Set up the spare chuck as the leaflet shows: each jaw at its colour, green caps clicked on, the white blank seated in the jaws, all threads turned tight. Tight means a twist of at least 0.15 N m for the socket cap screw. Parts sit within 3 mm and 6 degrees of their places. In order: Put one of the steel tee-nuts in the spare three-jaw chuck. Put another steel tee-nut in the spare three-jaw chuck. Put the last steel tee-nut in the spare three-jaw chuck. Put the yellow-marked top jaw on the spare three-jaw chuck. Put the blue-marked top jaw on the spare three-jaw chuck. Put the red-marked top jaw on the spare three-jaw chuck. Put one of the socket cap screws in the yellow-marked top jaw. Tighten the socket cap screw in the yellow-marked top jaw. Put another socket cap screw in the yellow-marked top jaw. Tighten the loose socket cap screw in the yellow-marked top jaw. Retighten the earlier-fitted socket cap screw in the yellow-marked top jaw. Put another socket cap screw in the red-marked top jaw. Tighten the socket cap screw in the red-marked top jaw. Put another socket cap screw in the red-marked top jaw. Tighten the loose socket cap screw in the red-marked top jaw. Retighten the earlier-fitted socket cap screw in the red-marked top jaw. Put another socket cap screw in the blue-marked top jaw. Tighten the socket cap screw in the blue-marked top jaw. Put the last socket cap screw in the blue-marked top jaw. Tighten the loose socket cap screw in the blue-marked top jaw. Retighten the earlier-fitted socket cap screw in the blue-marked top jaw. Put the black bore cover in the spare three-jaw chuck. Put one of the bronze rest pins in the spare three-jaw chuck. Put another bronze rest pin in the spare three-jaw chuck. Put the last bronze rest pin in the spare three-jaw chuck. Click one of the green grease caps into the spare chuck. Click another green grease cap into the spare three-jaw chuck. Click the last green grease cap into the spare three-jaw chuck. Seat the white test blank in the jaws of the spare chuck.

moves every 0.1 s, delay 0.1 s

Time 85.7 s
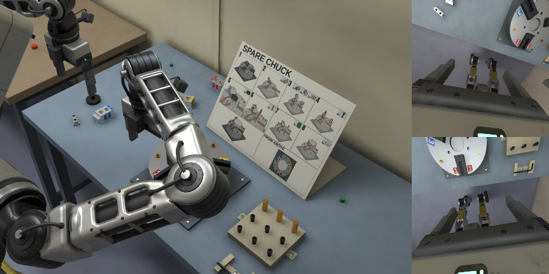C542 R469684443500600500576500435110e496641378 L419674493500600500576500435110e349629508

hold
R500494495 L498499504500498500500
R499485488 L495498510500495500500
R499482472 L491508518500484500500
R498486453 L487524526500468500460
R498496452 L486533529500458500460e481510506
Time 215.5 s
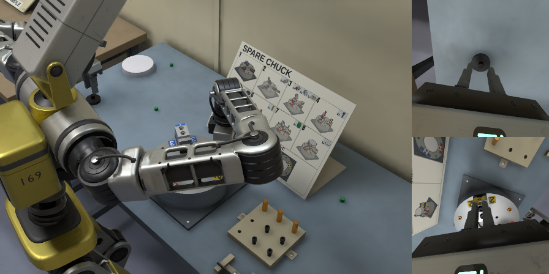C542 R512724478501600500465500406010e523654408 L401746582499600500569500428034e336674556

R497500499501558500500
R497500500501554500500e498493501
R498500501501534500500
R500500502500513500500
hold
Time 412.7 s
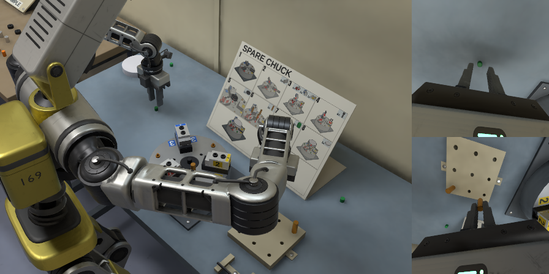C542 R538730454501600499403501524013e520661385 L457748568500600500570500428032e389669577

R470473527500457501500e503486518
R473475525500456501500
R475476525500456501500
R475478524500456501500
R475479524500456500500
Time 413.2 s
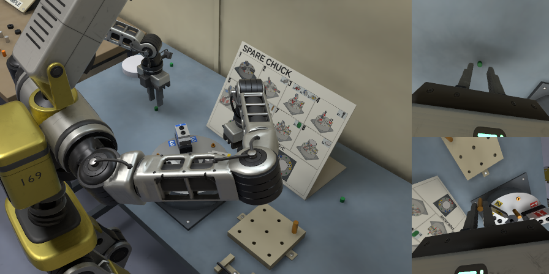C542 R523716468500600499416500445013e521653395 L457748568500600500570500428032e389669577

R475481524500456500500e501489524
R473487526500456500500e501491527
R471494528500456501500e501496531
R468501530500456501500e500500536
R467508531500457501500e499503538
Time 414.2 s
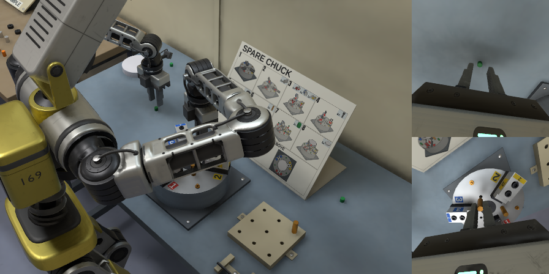C542 R496723494500600499546499411013e522656427 L457748568500600500570500428032e389669577

hold
hold
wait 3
R500501500
R500503499
R500505499
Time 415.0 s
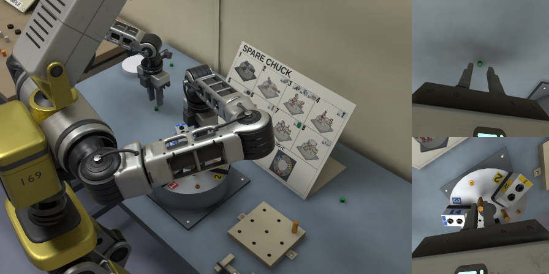C542 R496726493500600499548499412013e522658428 L457748568500600500570500428032e389669577

R500505500
R500505500
R500506500
R500507500
R500505500
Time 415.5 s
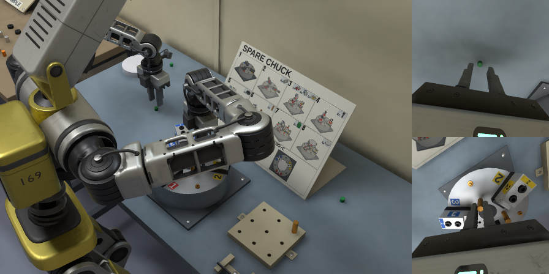C542 R496729493500600499548499412013e522660428 L457748568500600500570500428032e389669577

R500503500
hold
hold
R500500500
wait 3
R500500500500500500513
hold
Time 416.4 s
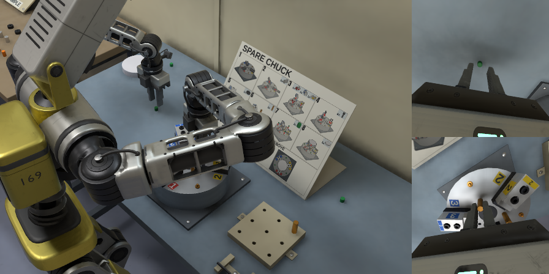C542 R496730493500600499548499412013e522660428 L457748568500600500570500428032e389669577

hold
hold
R500497500
R500489500
R502481499
R506478495
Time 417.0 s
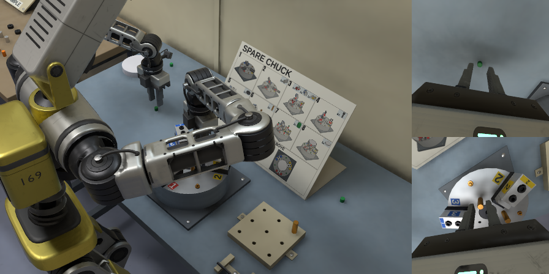C542 R496727493500600499548499412026e522659428 L457748568500600500570500428032e389669577

R513479487500502500500
R526482475500507501500
R537486465500511501504
R542494460500514500500
R543502459500516500500e498503452
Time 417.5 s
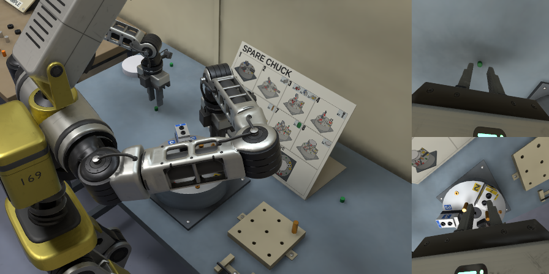C542 R509717481499600500537500407030e524656413 L457748568500600500570500428032e389669577

R542510460500518500500e496507456
R541516461500520500500e494509461
R541519460499520500500
R541518461500520499500
R541519461500519499500
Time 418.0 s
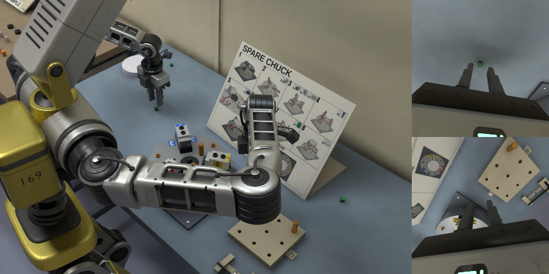C542 R532724459499600500503500400030e521660390 L457749568500600500570500428032e389669577

R541520461500517500500
R541520462500514500500
R536519465499511500500
R526518474499508499500
R516515485500504499500
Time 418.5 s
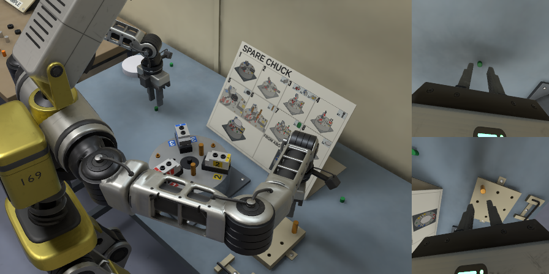C542 R553735439499600500475500403030e517666378 L457748568500600500570500428032e389669577

R507508494
R502502499
hold
hold
R499507500
R499514500e502501504
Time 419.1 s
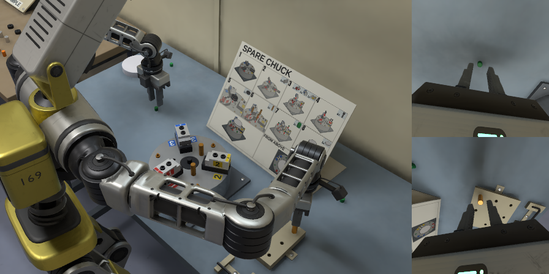C542 R556738436500600500473500404030e517668377 L457748568500600500570500428032e389669577

R500516500499501500500
R501514501
R500509500
hold
hold
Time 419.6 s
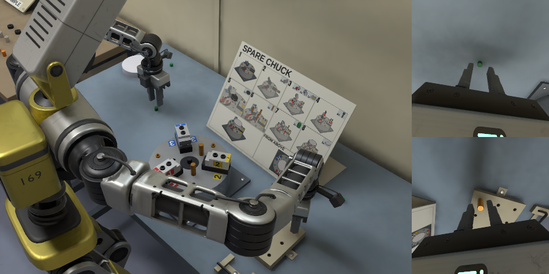C542 R556745436500600499473499404030e518669379 L457748568500600500570500428032e390669577

R500500500500500500470
hold
hold
hold
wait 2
R498487501500499500500
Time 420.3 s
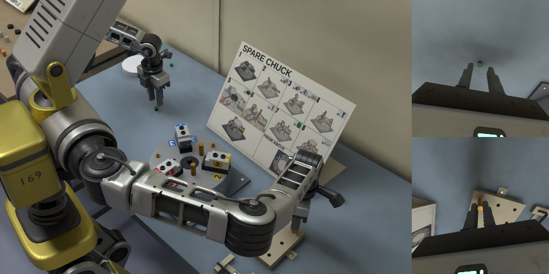C542 R556745436500600499472499404013e518669379 L457748568500600500570500428032e390669577

R493473505500497500500
R476468516501489500500
R459471527500480500500
R452474532500471500500
R451475534500464501500e505486513
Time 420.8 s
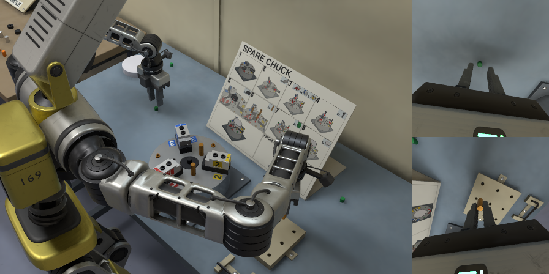C542 R546733443501600500489500401013e517666378 L457748568500600500570500428032e390669577

R450476533500459501500
R450476533500456500500
R451477532500454500500
R452478532499454501500
R452478532499454501500
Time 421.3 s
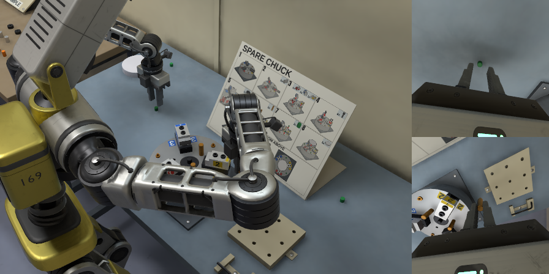C542 R519720460501600500561500421013e521659389 L457748568500600500570500428032e389669577

R451480533500454501500e505484543
R450491534500457501500e503488550
R449504534500460500500e501496555
R451517533501465500500e498503555
R455526530501471501500
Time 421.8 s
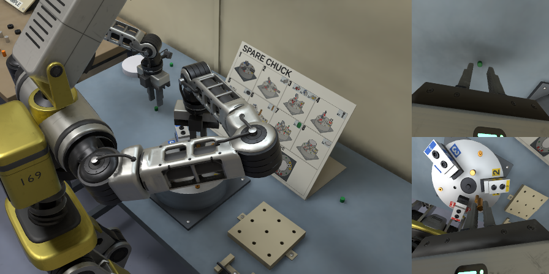C542 R491713478501600499600499493013e523653414 L457748568500600500570500428032e390669577

R467528521500481501500
R481525513500491500500
R493515506501497500500
hold
hold
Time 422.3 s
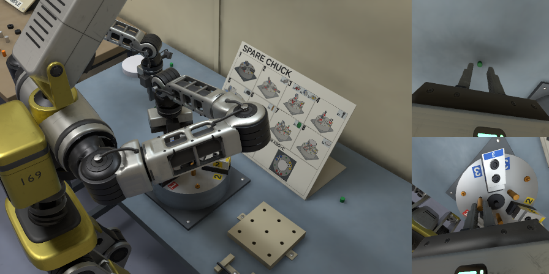C542 R476726488501600499597500525013e521659433 L457748568500600500570500428032e390669577

R500500500
hold
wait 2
R501501499
R501502498
R501503498
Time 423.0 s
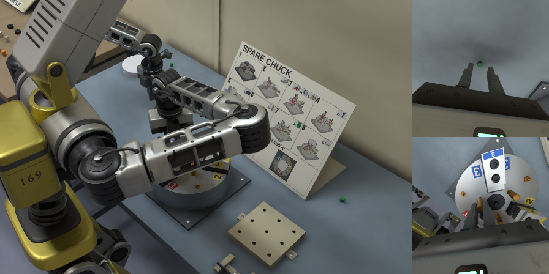C542 R476726488500600500597500524013e521659433 L457748568500600500570500428032e389669577

R500504499
R500505500
R500505500
R500505500
R500505499
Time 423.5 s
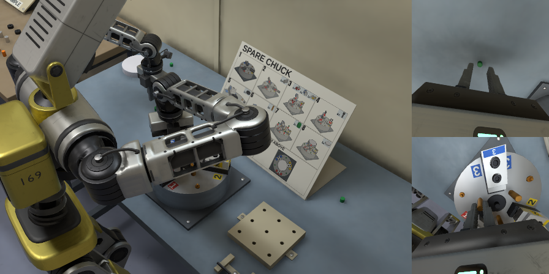C542 R476729488500600500597500524013e521660433 L457748568500600500570500428032e389669577

R500505499
R500505499
hold
R500500500500500500500
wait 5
R500500500500500500513
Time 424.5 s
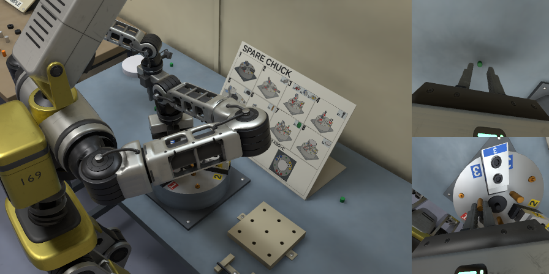C542 R476730488500600500597500524013e521661433 L457748568500600500570500428032e389669577

R500500500499500500500
hold
hold
hold
R500494500 L499505500
R500485500 L498513499
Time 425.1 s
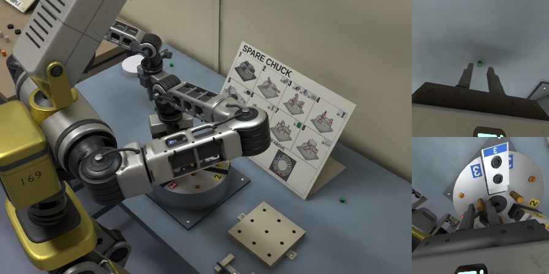C542 R476730488500600500597500524026e521661433 L457748568500600500570500428032e389669577

R502477498 L498517499
R503472496500502500500 L499517499
R505463491500508500500 L500511500
R508452485500514500500 L500505500500500500468
R510445481500519500500e498470470
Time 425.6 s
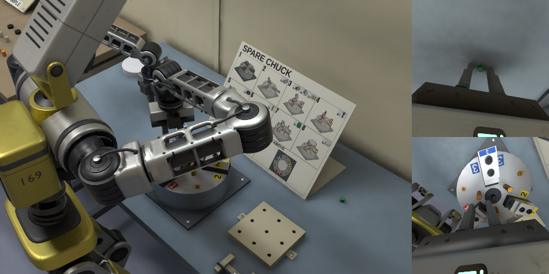C542 R478716486500600500598500519026e521654429 L456756567500600500570500428032e391672577

R510444479499523501500e495470469
R510444480499523501500e493473471
R511445480499521500500e492476473 L500499500
R509459483500515500500e493483479
R506479488500508500500
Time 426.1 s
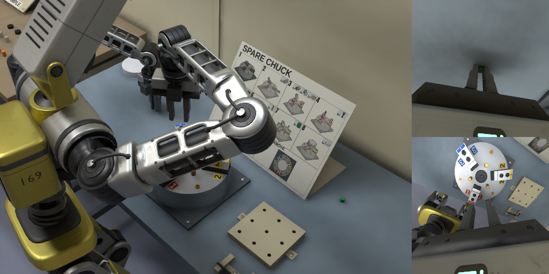C542 R483686475500600500598500480026e518639413 L456756567500600500570500428012e391672577

R504493494499504500500
hold
hold
L504491494
L510482486
